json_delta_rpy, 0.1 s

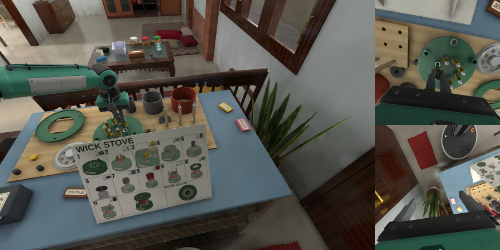R 390 -427 543, 0 0 -100, 0 100 0, 110. L 648 283 161, 1 0 -100, -19 98 0, 11. Base. Head 0 47. Camera 135 -1 678, 68 0 -73, 0 -100 0

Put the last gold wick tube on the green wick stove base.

{"left": {"position": {"x": 0.0, "y": 1.0, "z": -6.0}, "grip": 0.00}}
